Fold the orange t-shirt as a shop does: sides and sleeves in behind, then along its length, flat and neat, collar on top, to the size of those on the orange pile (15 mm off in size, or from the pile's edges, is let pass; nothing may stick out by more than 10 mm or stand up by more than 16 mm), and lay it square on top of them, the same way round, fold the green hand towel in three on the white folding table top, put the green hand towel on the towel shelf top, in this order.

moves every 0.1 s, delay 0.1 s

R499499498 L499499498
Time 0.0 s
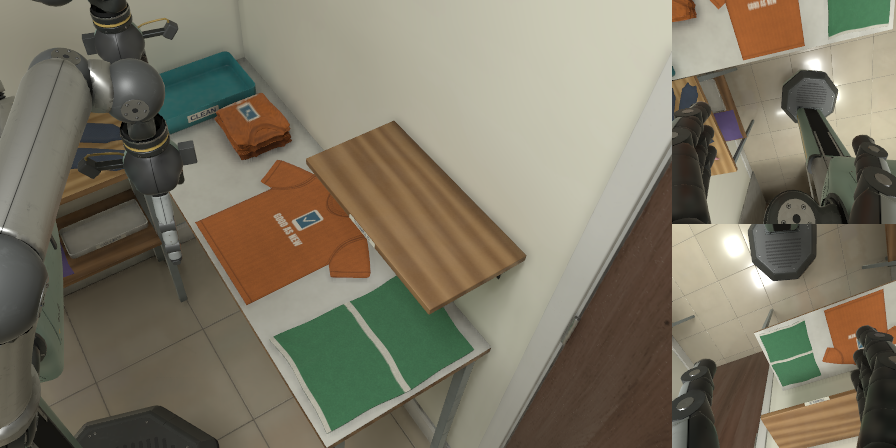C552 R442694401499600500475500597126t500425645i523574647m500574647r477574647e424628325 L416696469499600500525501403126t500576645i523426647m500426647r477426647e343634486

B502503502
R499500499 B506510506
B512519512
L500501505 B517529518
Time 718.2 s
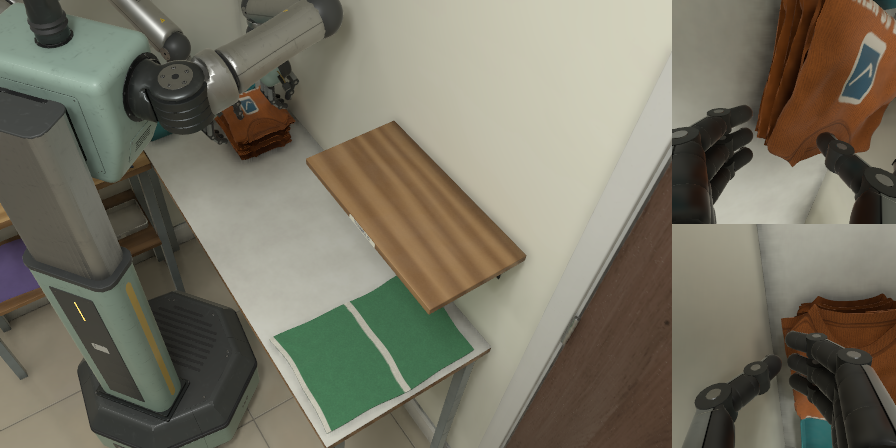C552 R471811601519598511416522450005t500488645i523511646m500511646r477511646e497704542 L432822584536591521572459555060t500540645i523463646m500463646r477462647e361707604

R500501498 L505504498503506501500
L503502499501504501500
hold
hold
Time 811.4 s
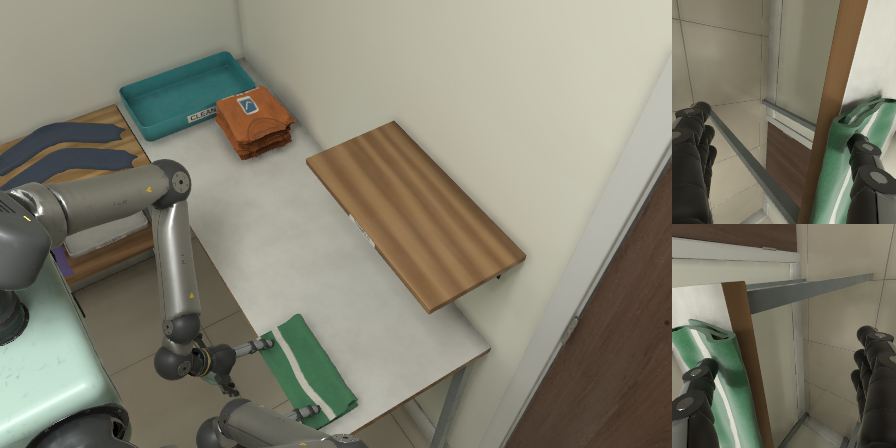C552 R480853378555577533434564461126t500426646i523574647m500574647r477574647e505751325 L454852417555576533565436540126t500572647i523426647m500426647r477426647e421747463

R500504500t500499500 L500505500
L500503500t500499500
R500501500
hold
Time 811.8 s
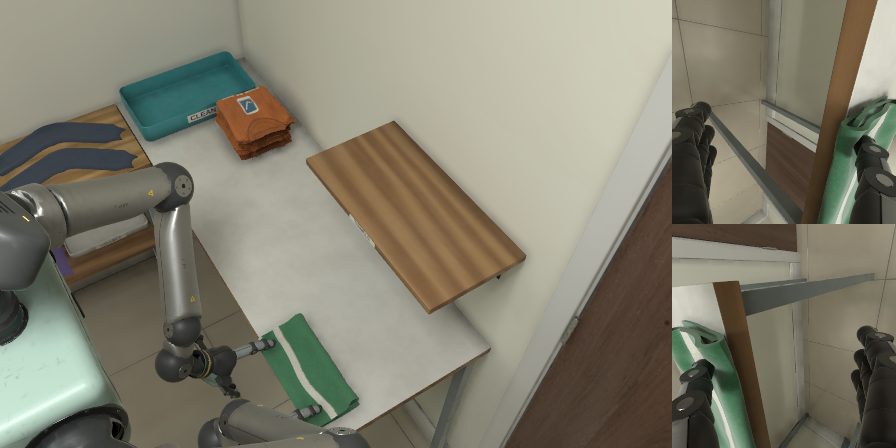C552 R480855378555576534435565461126t500423644i523574647m500574647r477574647e504751327 L455854417556576533565435539126t500577644i523426647m500426647r477426647e422748462

L500501500
Rt500502501
Rt500503501
R499501499 L500501500t500496502
Rt500503501
R498500498t500504501 L499501500
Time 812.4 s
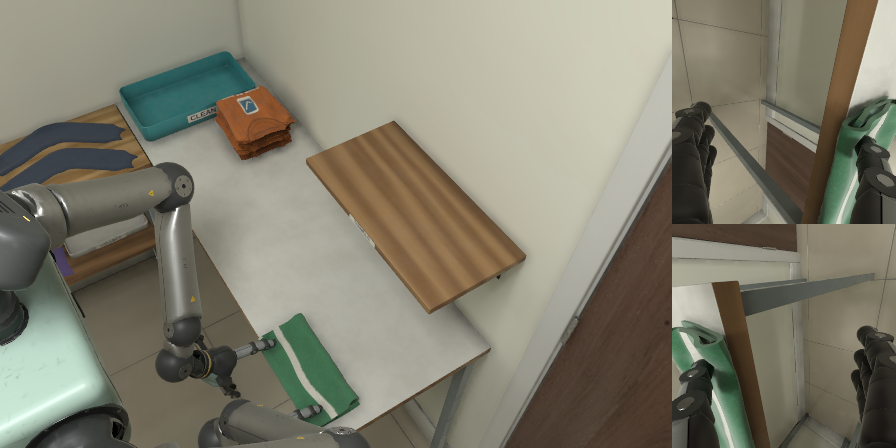C552 R480855378555576534435565461126t500423644i523574647m500574647r477574647e504751328 L455854417556576533565435539126t500577644i523426647m500426647r477426647e422748462

R497500498 L498501499t500495503
R496500497 L497501498
R495500497t500505502 L497500498t500494503
R494500497 L497500498t500493503
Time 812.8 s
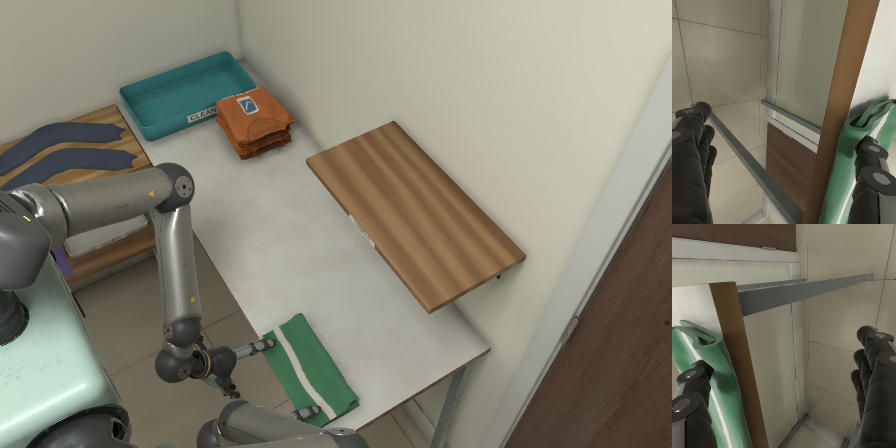C552 R479855378555576534435565461126t500423644i523574647m500574647r477574647e504752327 L454854417556576533565435539126t500578644i523426647m500426647r477426647e422748462

R494500497 L496501498t500492503
R495500497t500505503 L496501498t500492502
R495500497t500506503 L496501497
R495500497 L496501497t500492502
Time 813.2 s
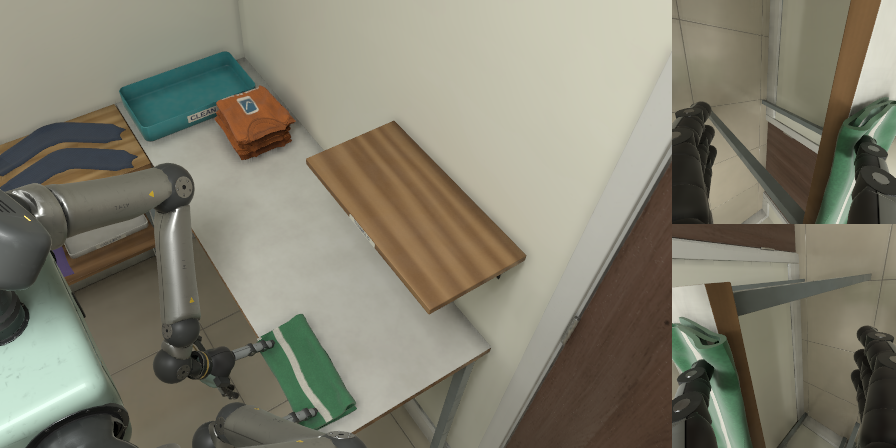C552 R478855377555576534435565461126t500423644i523574647m500574647r477574647e504753326 L454854417556576533565435539126t500577645i523426647m500426647r477426647e422748462

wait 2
Rt500506503 L498501499
Rt500507503 Lt500493503
hold
R498499499 L498499499
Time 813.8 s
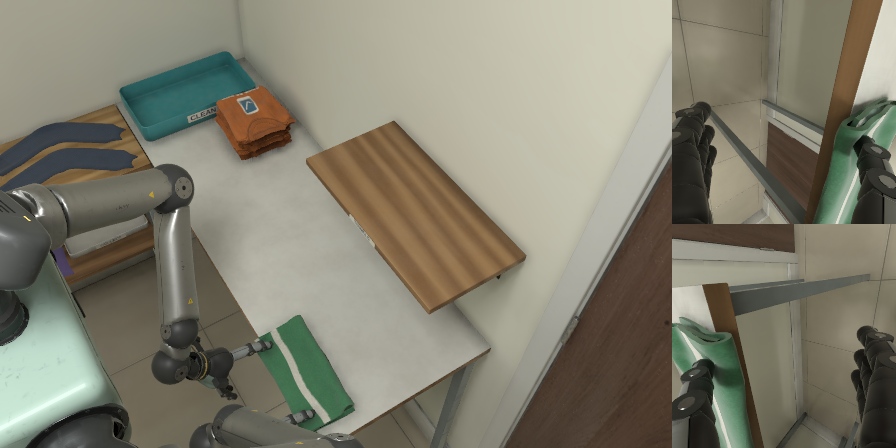C552 R477855376556576534435565461126t500424645i523574647m500574647r477574647e503754326 L453854416556576533565435539126t500576644i523426647m500426647r477426647e422748461

R497496499 L497497498t500492504
R497495499 L497496498
hold
R499499499t500504501 Lt500495502
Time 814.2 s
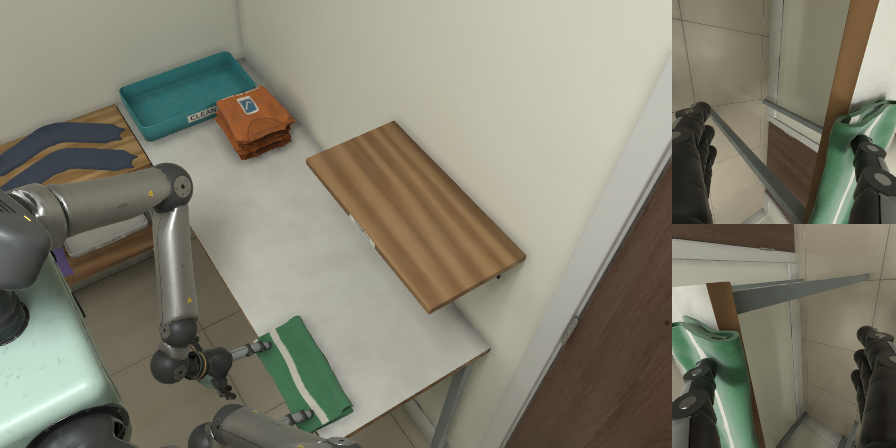C552 R476854376555576534435565461126t500426646i523574647m500574647r477574647e504754324 L452853416555576533565435539126t500574646i523426647m500426647r477426647e421748462

Rt500502500
Lt500497501
Ri500499500m500499500 Lt500498501i500501500r500501500
R501498501t500502499i500496500m500496500r500496500 L500498501t500498499i500504500m500504500r500504500
R504495502t500503499i500495500m500495500r500495500 L503496502i500505500m500505500r500505500
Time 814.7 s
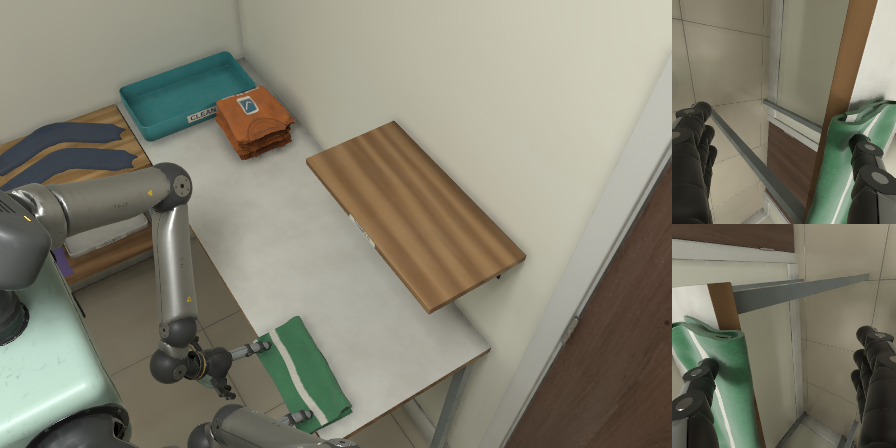C552 R476854376555576533434565461126t500428646i523573647m500573647r477574647e504754324 L452853416555576533565435539126t500573646i523427647m500427647r477427647e421748462

R504495503t500503499i500495500m500495500r500496500 L504495503
R502496502t500503500i500496500m500496500r500496500 L503496502t500497499i500503499m500503499r500503499
R502497501t500503500i500496500m500496500r500496500 L502497501t500497499i500504499m500503499r500503499
R502497501t500503500i500496500m500496500r500496500 L502498500t500497500i500504500m500504500r500504500
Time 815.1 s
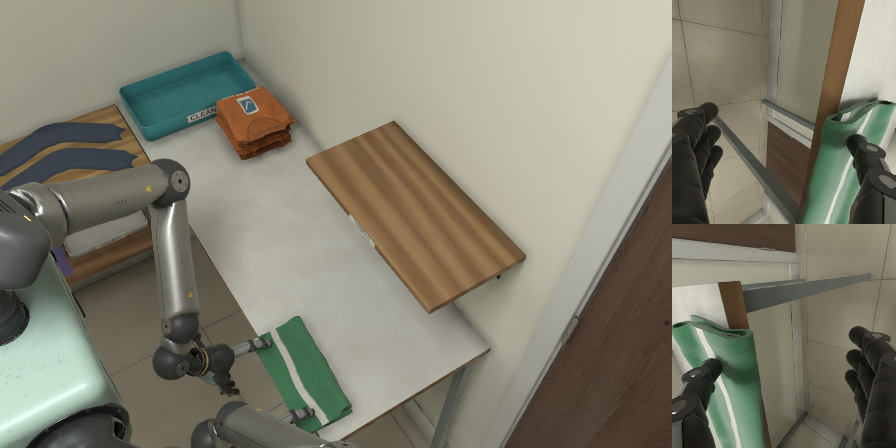C552 R477852377555577533434564461117t500431645i523567647m500566647r477567647e504753323 L454851417555577533566436540119t500569645i523433647m500433647r477433647e420747464

R502497501t500503500i500496500m500496500r500496500 L502497501t500497500i500505500m500505500r500505500
R501497501t500503500i500496500m500496500r500496500 L501497501t500497500i500505500m500505500r500505500
R501497501t500503500i500496500m500496500r500496500 L501497501t500497500i500505500m500504500r500505500
R502497501t500503500i500496500m500496500r500496500 L502498501t500497500i500505500m500504500r500504500
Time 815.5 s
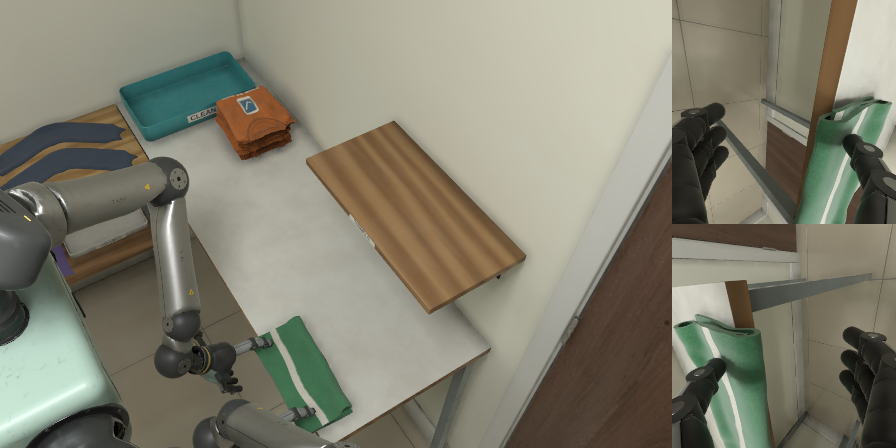C552 R478851377555577533434564461108t500435645i523561647m500561647r477561647e505753322 L455850417555577533566436540110t500566645i523439647m500439647r477439647e419747465

Rt500503500i500496500m500496500r500496500 L502498501t500497500i500505500m500505500r500505500
R501498501t500503500i500496500m500496500r500496500 L501497501t500496500i500505500r500505500
R501497501t500503500i500496500m500496500r500496500 L501497501t500496500i500505500m500505500r500505500
R502497501t500504500i500496500m500496500r500496500 L502497501t500496500i500505500m500505500r500505500
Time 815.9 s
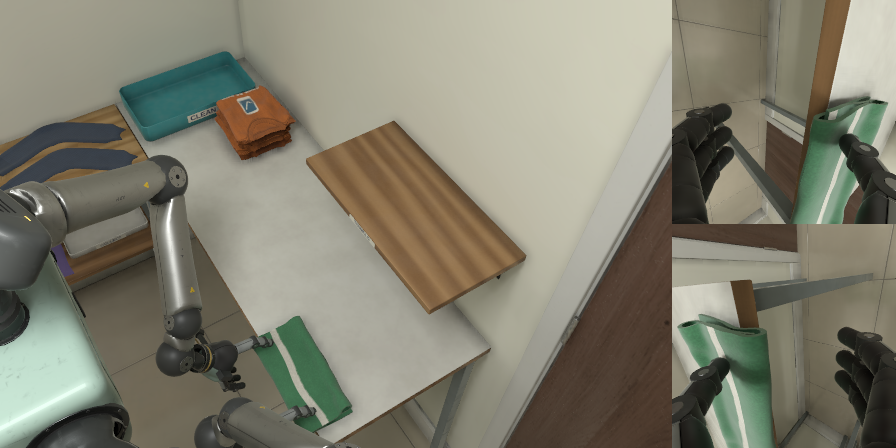C552 R479850378555577533434564461100t500439645i523557647m500556647r477557647e505752322 L455849418555577533566436540101t500562645i523445647m500444647r477444647e418746465

R502497501i500496500m500496500r500496500 L502497501t500496499i500505500m500505500r500505500
R501497501t500504500i500496500m500496500r500496500 L502497501t500496499i500505500m500505500r500505500
R501497500t500504500i500496500m500496500r500496500 Lt500496500i500505500m500505500r500505500
R501498500t500504500i500496500m500496500r500496500 L501498500t500495500i500505500m500505500r500505500
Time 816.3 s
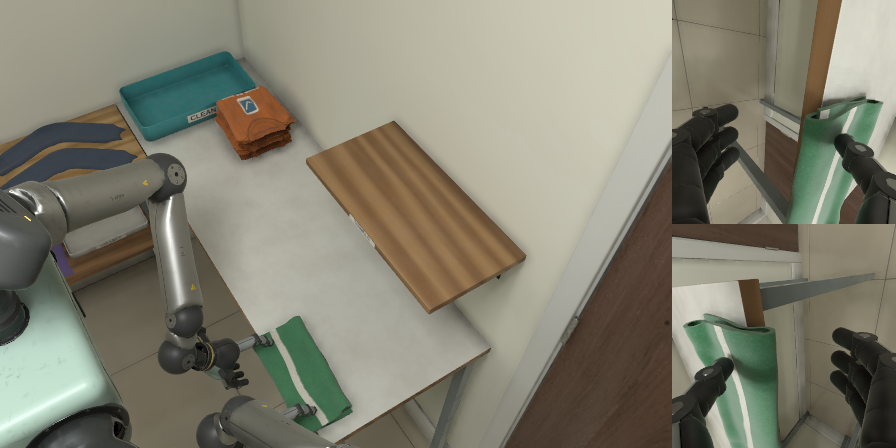C552 R480849378555577533434564461092t500443646i523552647m500552647r477552647e506752321 L457848419555577533566436540090t500557645i523451647m500450647r477450647e418746466

R501498501t500504500i500496500m500495500r500496500 L501497501t500495500i500505500m500505500r500505500
R501497501t500504500i500496500m500495500r500496500 L501497501t500495500i500505500m500505500r500505500
R502497500t500504500i500495500m500495500r500496500 L502497501t500495500i500505500m500505500r500505500
R502497500t500504500i500495500m500495500r500496500 L502497501t500495500i500505500m500505500r500505500
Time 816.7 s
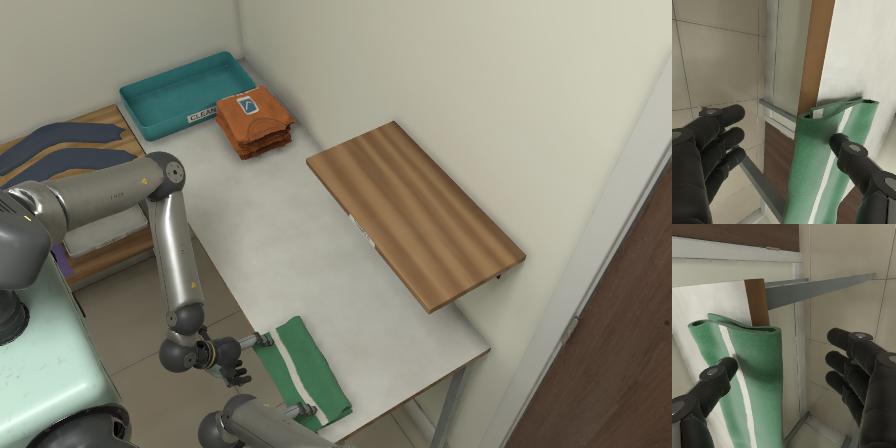C552 R481848379555577533434564461082t500447645i523547647m500546647r477548647e506752320 L457847419555577533566436540079t500552645i523457646m500455647r477456647e417745467

R501497501t500504500i500495500m500495500r500496500 Lt500495500i500505500m500505500r500505500
R501497501t500505500i500495500m500495500r500496500 L501498500t500495500i500505500m500505500r500505500
R501497501t500505500i500495500m500495500r500495500 L502497501t500495500i500505500m500505500r500505500
R501497501t500505500i500495500m500495500r500495500 L502497501t500495500i500505500m500505500r500505500
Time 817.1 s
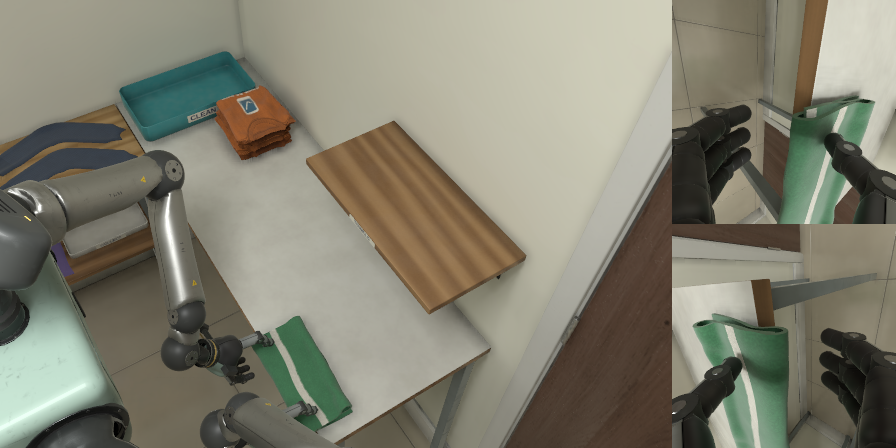C552 R482847379555577533434564461072t500451645i523541647m500541647r477543647e507751320 L458847420555577533566436540068t500547645i523462646m500461647r477462647e417745468

R501498501i500495500m500495500r500495500 L501497501t500495500i500505500m500505500r500505500
R501498501t500504500i500495500m500495500r500495500 L501497501t500495500i500505500m500505500r500505500
R501497501t500504500i500495500m500495500r500495500 L502497501t500495500i500505500m500505500r500505500
R501497501t500504500i500495500m500495500r500495500 Lt500495500i500505500m500505500r500505500
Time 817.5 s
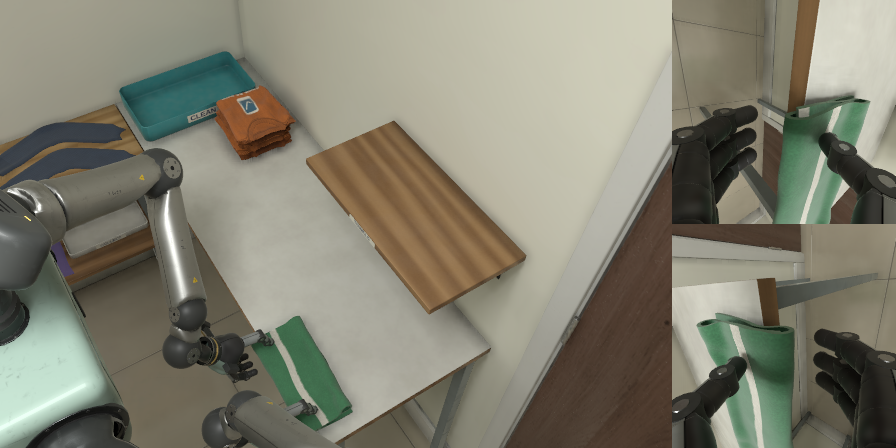C552 R483847380555577533434564461062t500456645i523536647m500535647r477537647e507751319 L459846420555577533566436540057t500542645i523468647m500467647r477467647e416745468

R502497501t500504500i500495500m500495500r500495500 L501498501t500495500i500505500m500505500r500505500
R502497501t500505500i500495500m500495500r500495500 L501497501t500495500i500505500m500505500r500505500
R501497500i500494500m500495500r500494500 L502497501t500495500i500505500m500505500r500505500
R501497500t500505500i500494500m500494500r500494500 L501497501t500495500i500505500m500505500r500505500
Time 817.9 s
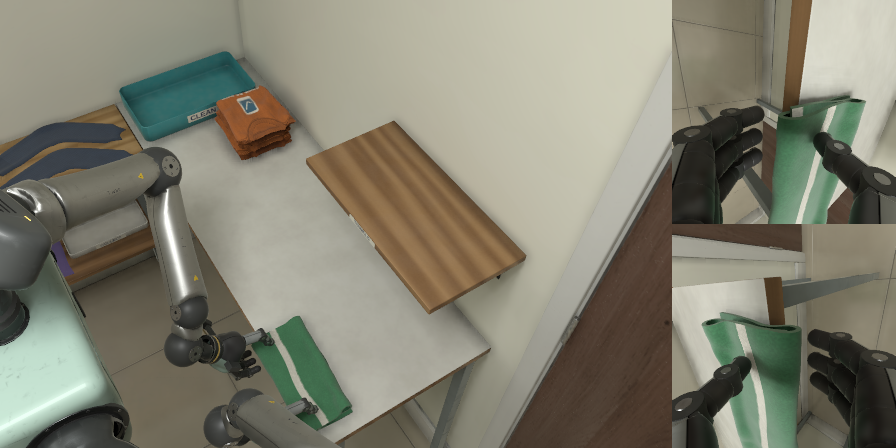C552 R484846381555577533434564461052t500460645i523530647m500529647r477531647e507750318 L460845421555577533566436540046t500537645i523474647m500473647r477473647e415744469

R502497501t500505500i500494500m500494500r500494500 L501497501t500495500i500505500m500505500r500505500
R502497501t500505500i500494500m500494500r500494500 L502497500t500495500i500505500m500505500r500505500
R501497501t500506500i500494500m500494500r500494500 L502497500t500495500i500505500m500505500r500505500
R501497501t500506500i500494500m500494500r500494500 L501498501t500495500i500505500m500505500r500505500
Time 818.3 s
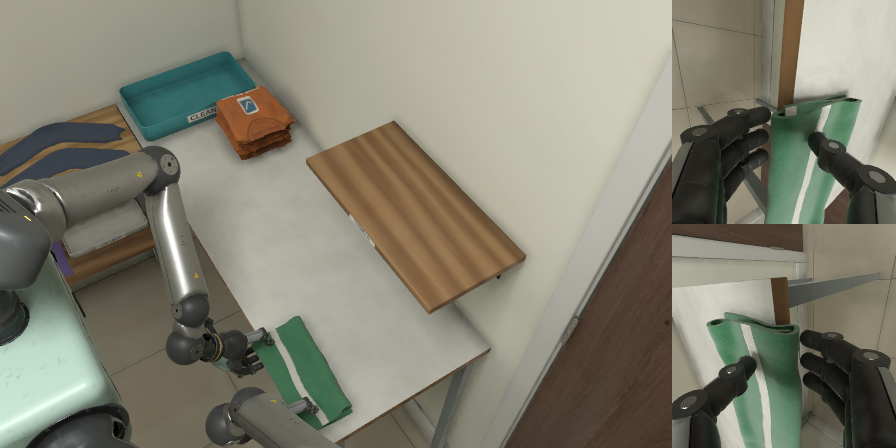C552 R485845381555577533434564461041t500464646i523524647m500523647r477525647e508750318 L461844421555577533566436539037t500532645i523479647m500478647r477478647e415744470

R501497501t500506500i500494500m500494500r500494500 L501498501t500495500i500505500m500505500r500505500
R501497501t500506500i500494500m500494500r500494500 L502497501t500495500i500505500m500505500r500505500
R501498500t500507500i500494500m500494500r500494500 Lt500495500i500505500m500505500r500505500
Rt500507500i500494500m500494500r500494500 Lt500495500i500505500m500505500r500505500
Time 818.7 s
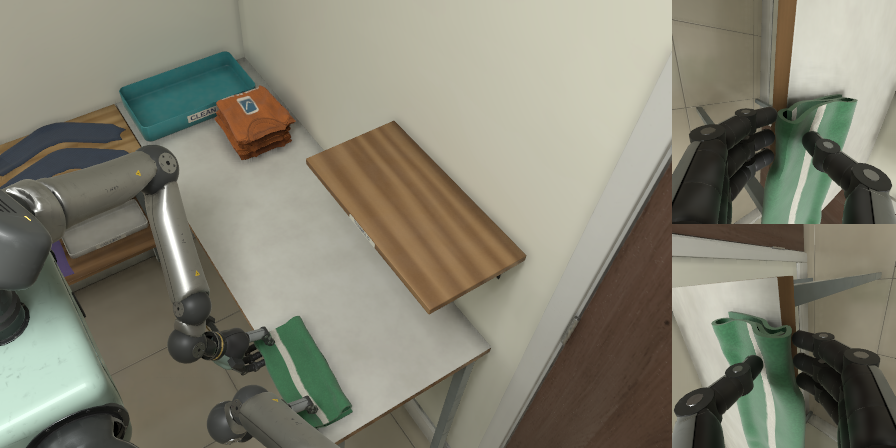C552 R486844382555577533434564461026t500472646i523516647m500515647r477517647e508750317 L462843422555577533566436540024t500526645i523485647m500484647r477485647e414744470

R500499500t500507500i500494500m500494500r500494500 L500499500t500495500i500505500m500505500r500505500
Rt500507499i500494499m500494499r500494499 Lt500495500i500505500m500505500r500505500
Rt500507499i500494499m500493499r500494499 Lt500494500i500505500m500506500r500506500
Rt500507499i500494499m500494499r500494499 Lt500494500i500505500m500506500r500506500
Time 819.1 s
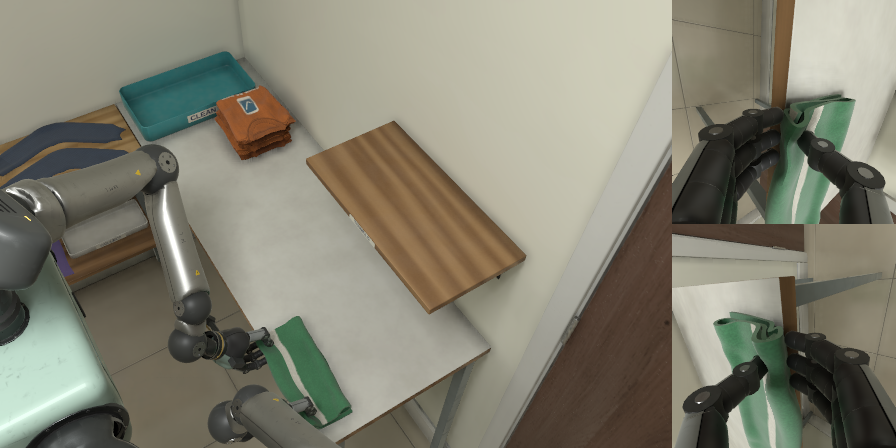C552 R486844382555577533434564461014t500478646i523509647m500510647r477511647e508750317 L462843422555577533566436540014t500521645i523491647m500490647r477490647e414744470

Ri500495500m500494500r500495500 Lt500494500i500506500m500506500r500506500
Rt500501499i500495500m500493499r500495500 Lt500493499i500506499m500507499r500507499
Ri500495500m500492499r500494500 Lt500497499i500506500m500508499r500507499
Ri500495499r500493499 Lt500492497i500503499m500506498r500504498
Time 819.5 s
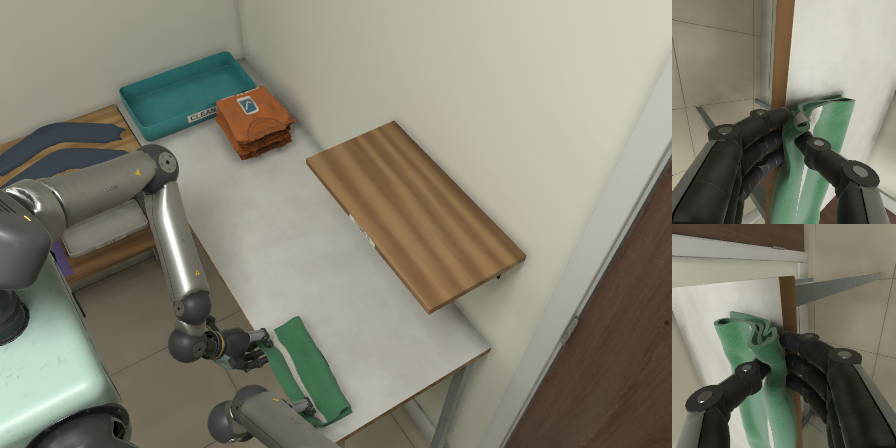C552 R486844382555577533434564461011t500479646i523505647m500507648r477506647e508750317 L462843422555577533566436540008t500519646i523497647m500493648r477495648e414744470

Rt500506498i500498498m500495497r500498498 Lt500486495i500505497m500508496r500506497
Rt500512496i500496497m500494496r500496497 Lt500481493i500506496m500510495r500508496
Rt500517495i500494497m500492496r500495497
Rt500516495m500491496
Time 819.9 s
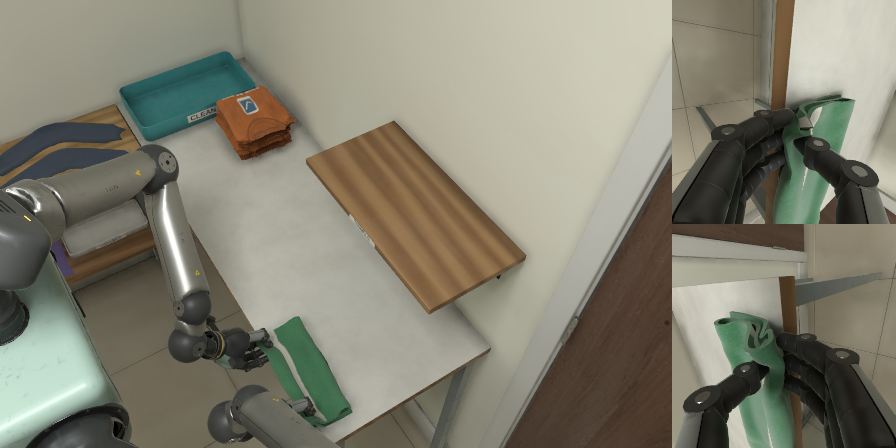C552 R486844382555577533434564461008t500480645i523502646m500506648r477503646e508750317 L462843422555577533566436539006t500517646i523500645m500494648r477498647e414744470

Rm500490496
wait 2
R500496500 L500496500
R502491500 L500491501
R502488501 L501489501500500501500
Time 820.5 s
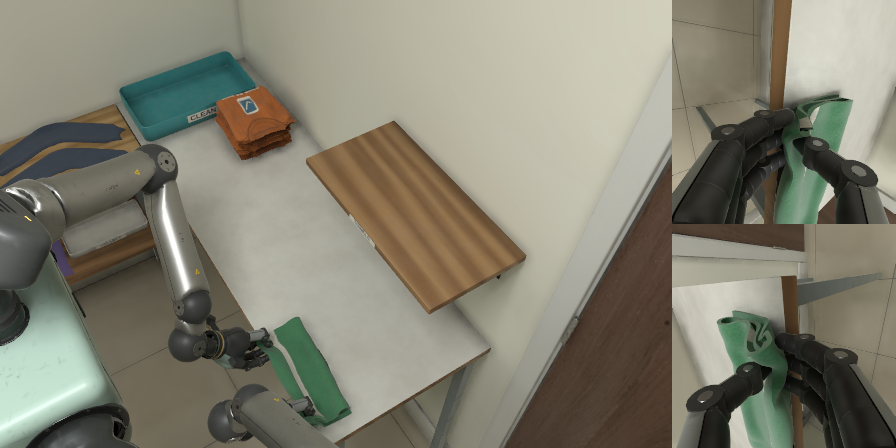C552 R486843382555577533434564461008t500481645i523501646m500507648r477502646e508750316 L462842422555577533566436539006t500517646i523500645m500494648r477498646e413744471

R502487501 L502487501
R503486501500500500500 L502486502
R504485502r500496498 L502485502499499500500
R504484502499500501500 L502484502499499501500
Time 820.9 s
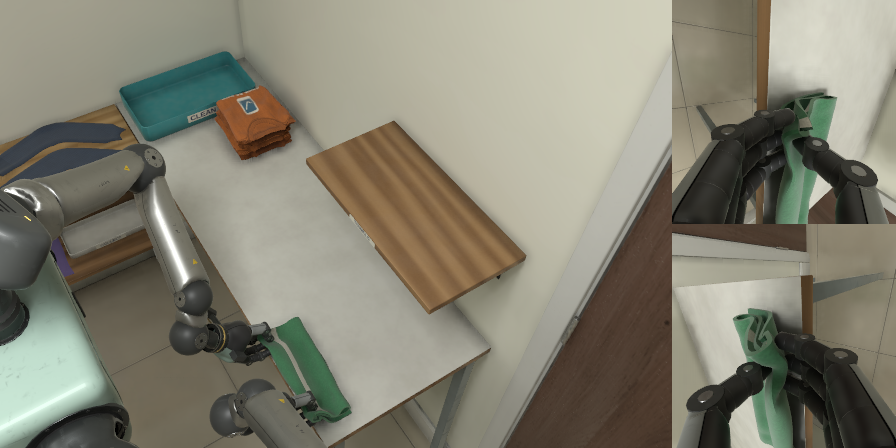C552 R487838382555577533434564460008t500482645i523501646m500507648r477502646e507753310 L464837423555577533566436539006t500517646i523500645m500493648r477498646e406746473

R503483502 L503484503
R504482503 L504483503500500501500
R505481504 L504482503
R505481504500500500500e469534477 L504482504500500501500
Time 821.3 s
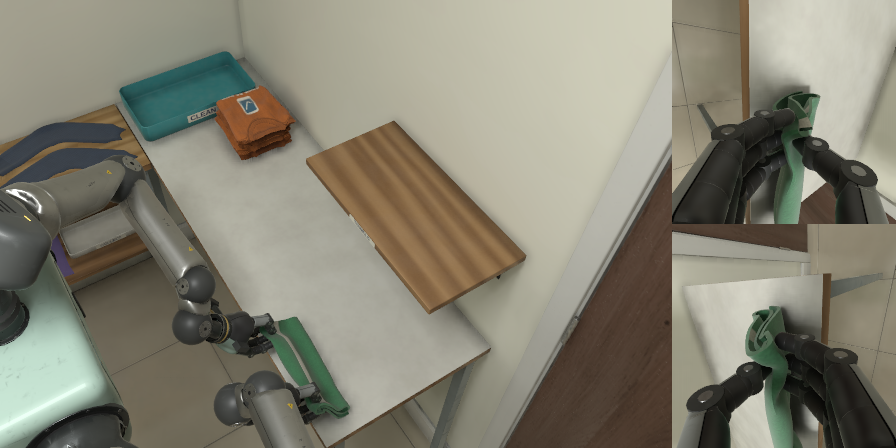C552 R490830384553578532433562459008t500482645i523501646m500507648r477502646e502762301 L466829424553579532567438541006t500517646i523500645m500493648r477498646e394755474

R505481504500500501500e461537476 L506481503499500501500
R504481503e460533483 L505482502
R504481504e463526492 L505483503500500500500e478539463
R504482505500501500500e464524497 L505483503e476543450
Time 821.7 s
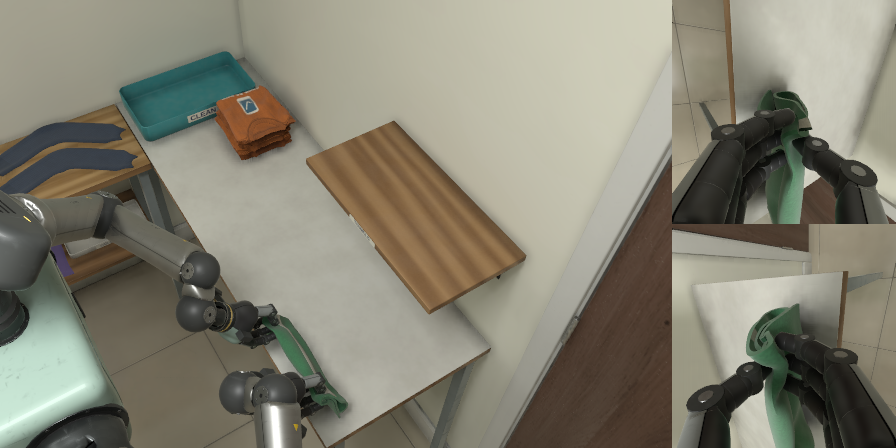C552 R492823386552580532432561459008t500482645i523501646m500507648r477502646e485777291 L468822425552580530568440541006t500517646i523500645m500493648r477498646e382771464

R504482505e464522501 L505483503500499500500e477543438
R504481503e464520507 L504482504500499500500e482536435
R504480503500500499500e465517512 L503481504e489526442
R504481504e468514515 L504481504500499500500e496517452
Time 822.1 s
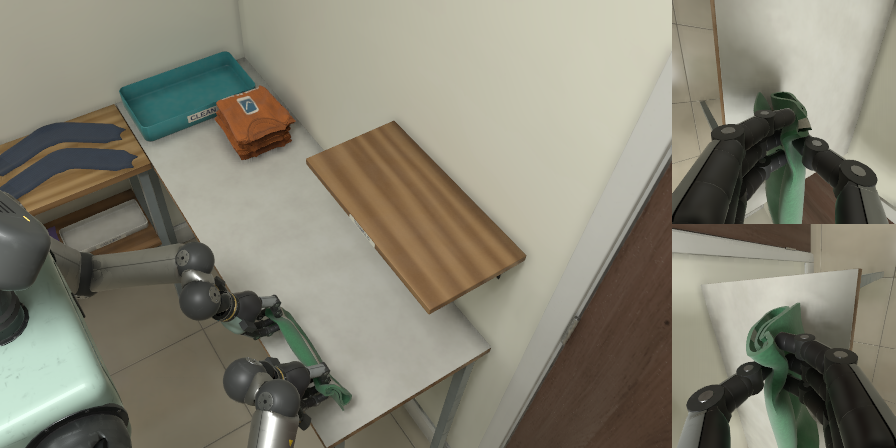C552 R494816388551580531431560459008t500482645i523501646m500507648r477502646e467788292 L470815428551581530569441541006t500516646i523500645m500493648r477498646e372790438

R504482504500500500500e472511516 L504482504e500510462
R504483503 L504482504501500500500e503506470
R503483503 L504482503e505504475
R502484503 L503484503
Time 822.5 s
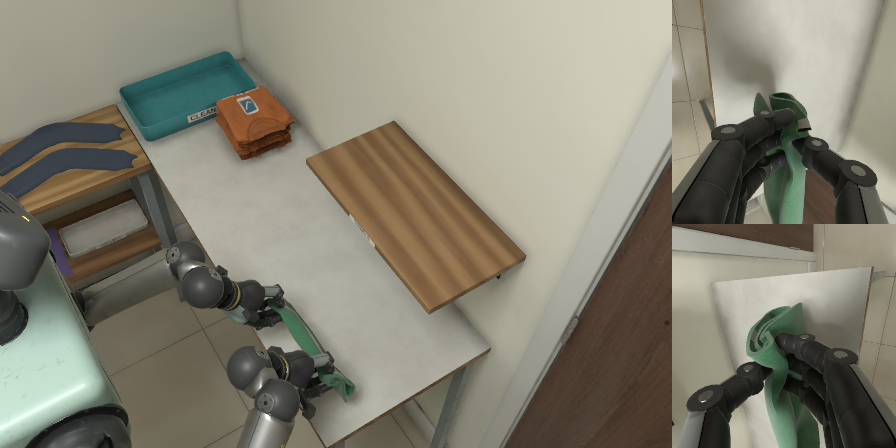C552 R496809389551581531431559459008t500482645i523501646m500507648r477502646e453794299 L472808430550581530569441542006t500516646i523500645m500493648r477498646e371795418

R502486502 L502486503
R502487502 L502487502500500500500
R502489502499501500500 L502488502
R501492501 L501491501
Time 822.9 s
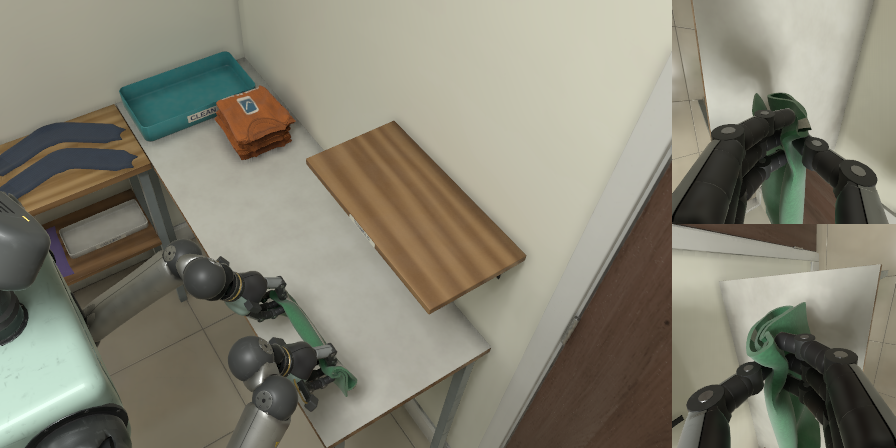C552 R498803391551581531431559459008t500482645i523501646m500507648r477502646e446796305 L473802431550581530570442542006t500516646i523500645m500493648r477498646e374797407

hold
R499498499
hold
hold
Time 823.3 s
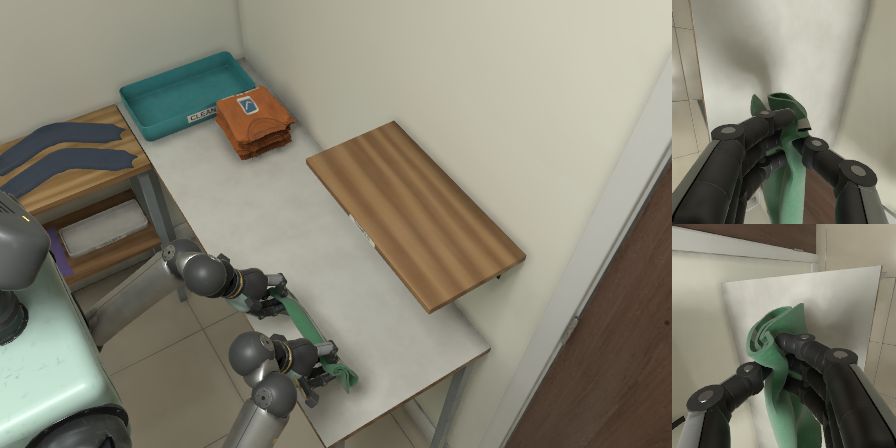C552 R498802391551581530431559459008t500482645i523501646m500507648r477502646e444796308 L474801431550581530569441542006t500516646i523500645m500493648r477498646e376797404

hold
hold
hold
hold
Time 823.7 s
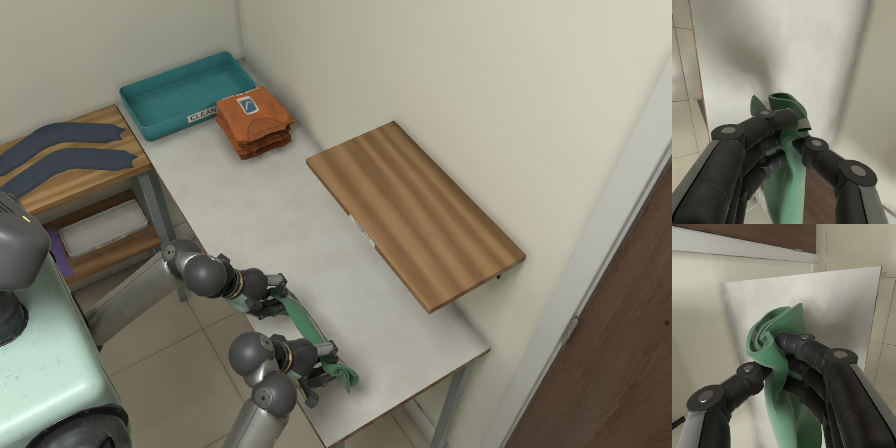C552 R498802391551581530431559459008t500482645i523501646m500507648r477502646e444796308 L474801431550581530569441542006t500516646i523500645m500493648r477498646e376797404

hold
hold
hold
hold
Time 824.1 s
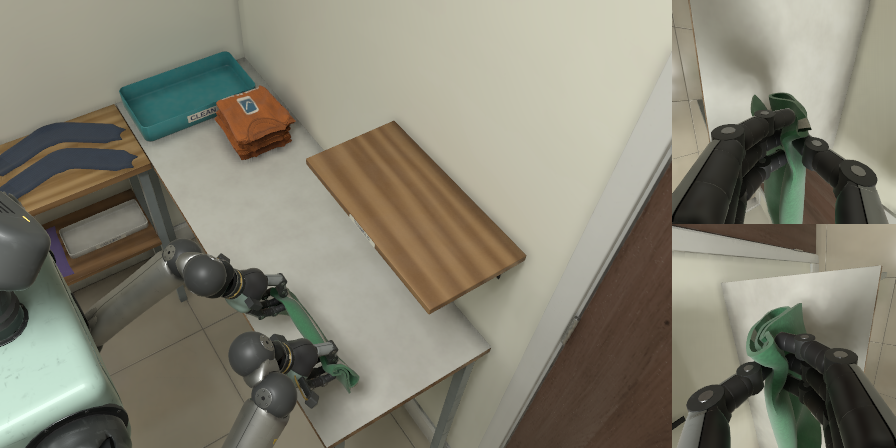C552 R498802391551581530431559459008t500482645i523501646m500507648r477502646e444796308 L474801431550581530569441542006t500516646i523500645m500493648r477498646e376797404

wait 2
R499497500 L499497499e501498499
R499492500e500493501 L499491499e501492499
R499485499e500486500 L499485500e501486500
R499480499e499481501 L499480500e502481498
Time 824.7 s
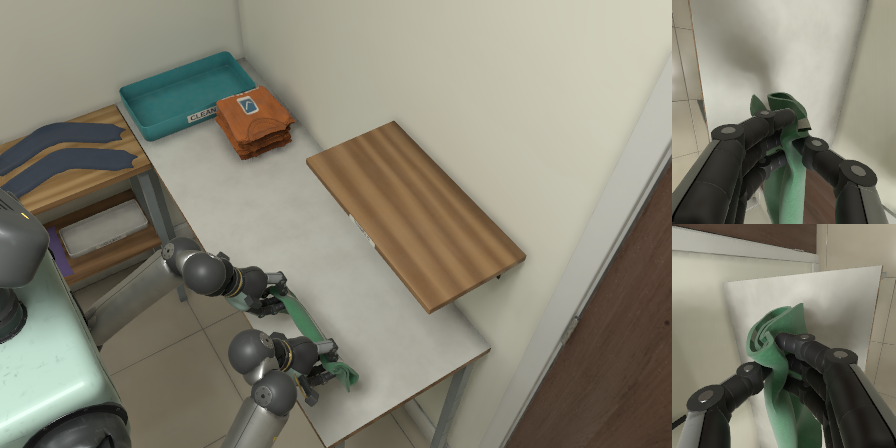C552 R498799391551581530431559459008t500482645i523501646m500507648r477502646e444794309 L474798431550581530569441542006t500516646i523500645m500493648r477498646e376795404

R499475499e496479504 L499475499e504479494
R499473499e495479505 L499473499e504479494
R499476499e498480502 L499477500e502480498
R500479500e501480500 L499479500e501480501
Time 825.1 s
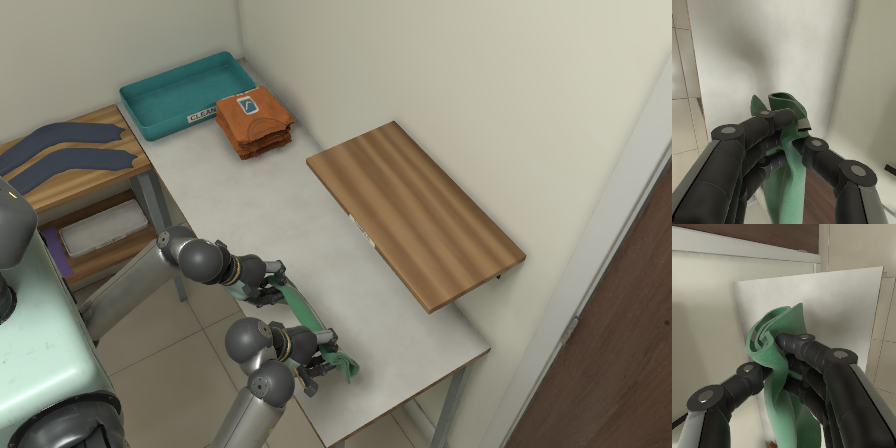C552 R498789391551581530431559459008t500482645i523501646m500507648r477502646e442786310 L474788431550581530569441542006t500516646i523500645m500493648r477498646e378786401

R500479500e501480500 L500479500e500480501
R500480499e502480499 L499480500e500480502
R499480499e501480498 L499480499e499480502
R499480499e501480499 L499480499e500480502
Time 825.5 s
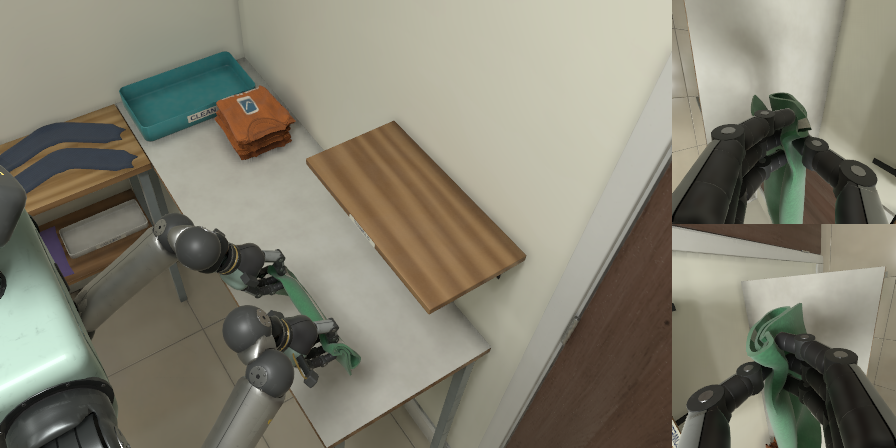C552 R498780391551581530431559459008t500482645i523501646m500507648r477502646e442777310 L474779432550581530569441542006t500516646i523500645m500493648r477498646e378778401

R499480499e501480499 L499480500e500480502
R499480499e500480500 L499480500e500480501
R499479500e500480501 L499479499e501480500
R499480500e501480500 L499480499e500480501
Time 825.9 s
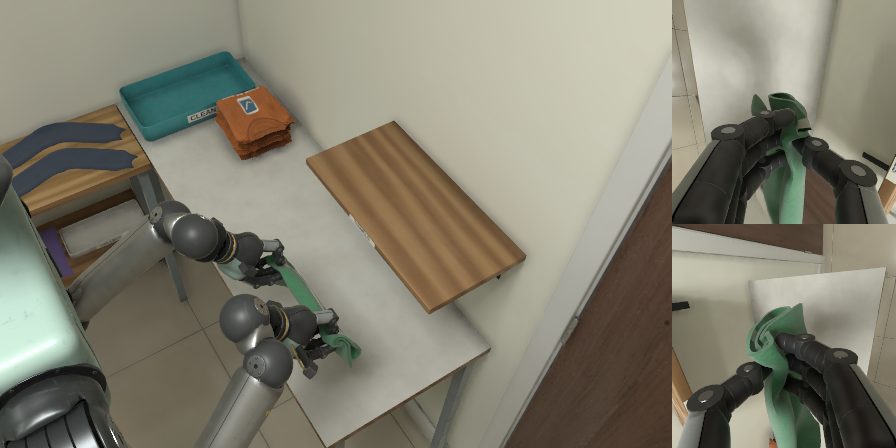C552 R498773391551581530431559458008t500482645i523501646m500507648r477502646e442768310 L474772431550581530569441542006t500516646i523500645m500493648r477498646e378769401

R499481499e503480498 L499481499e499480504
R499485499e506480494 L499485500e496480509
R499490499e506485495 L499490500e496486509
hold
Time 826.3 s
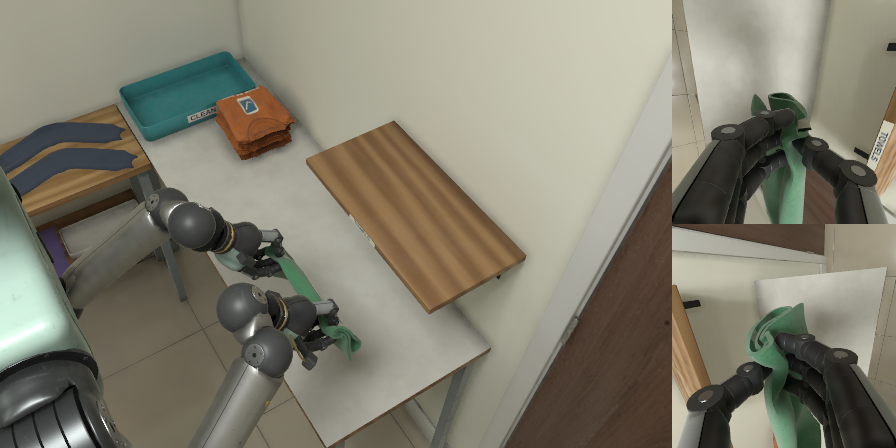C552 R498764391551581530431559459008t500482645i523501646m500507648r477502646e443760309 L474763431550581531569441542006t500516646i523500645m500493648r477498646e377760403

hold
hold
hold
hold
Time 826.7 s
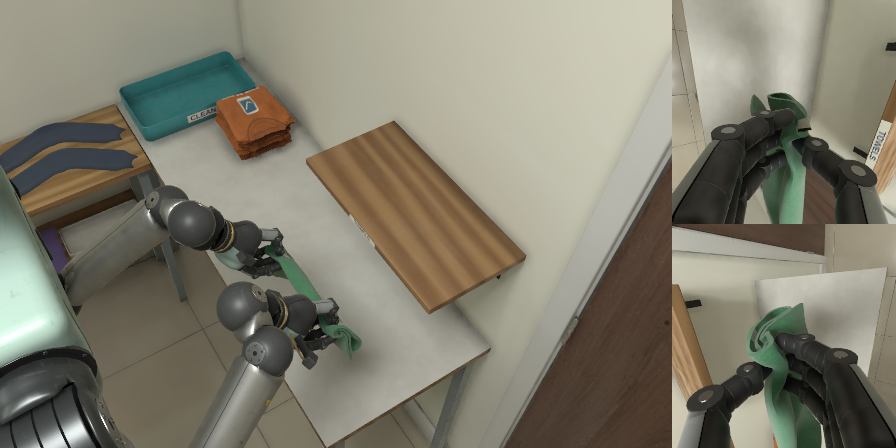C552 R498764391551581530431559459008t500482645i523501646m500507648r477502646e444758308 L474763431550581530569441542006t500516646i523500645m500493648r477498646e376759404

hold
R500493501501499499500 L500493501500500499500
R501486503502499498500 L501486503501500498500
R502482504502500498500 L502482504501500498500
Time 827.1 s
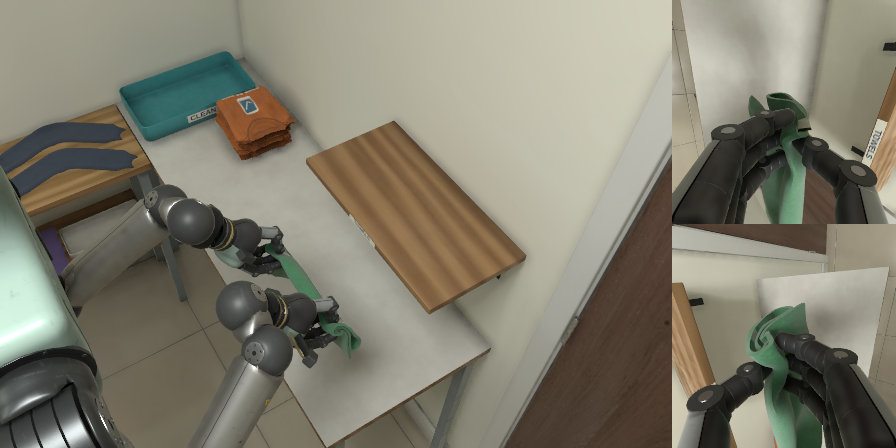C552 R498762391551580531431560459008t500482645i523501646m500507648r477502646e444758309 L474761432551581530569441542006t500516646i523500645m500493648r477498646e377759403

R502480505501500498500 L503480505502500497500
R503478506502500497500 L504478505502500497500
R504477507502500497500 L504477507502500497500
R505477507502500497500 L505476507502500497500
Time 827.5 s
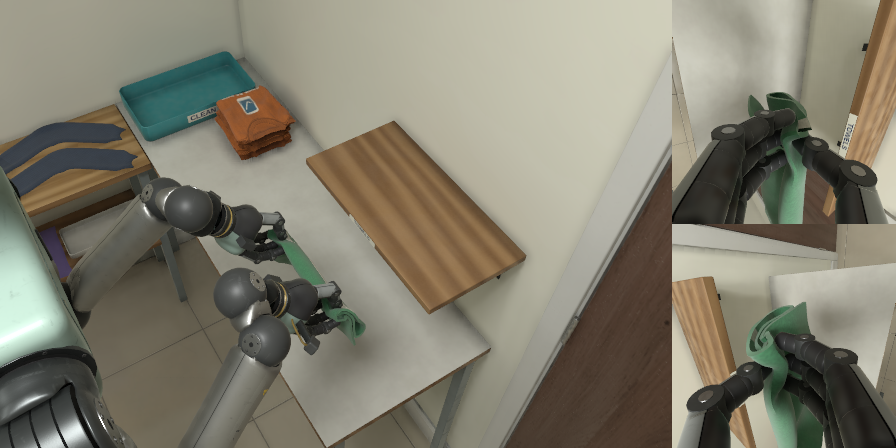C552 R500754394554577533434563460008t500482645i523501646m500507648r477502646e443758315 L476753434554578532567437540006t500516646i523500645m500493648r477498646e382758398

R505476507502500496500r500496498 L506476508502500496500e513498502
R506474508502500496500 L507475509502499496500e511498510
R507474509502500496500 L508474509503499496500e512498514
R509472511502500497500 L509471510503500497500e514497517
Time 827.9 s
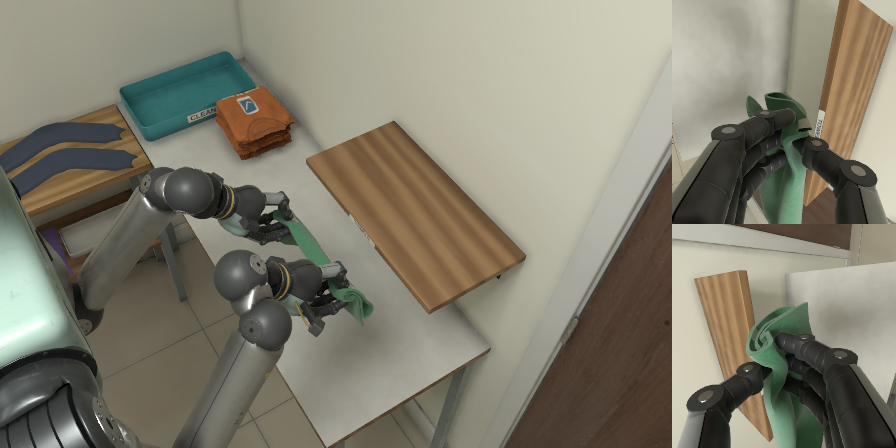C552 R503743398558574535437567462008t500482645i523501646m500507648r477502645e445756322 L479742438558574535563433539006t500516646i523501645m500493648r477499646e388757398

R510471511502500497500e511492522 L510470512502500497500e517497517
R511470511502500497500e518491519 L512470513501500497500e521494516
R513470512502500498500e524490514 L514471513501500497500e522493519
R515472513502500498500e528488512 L515472513502500497500e523491519
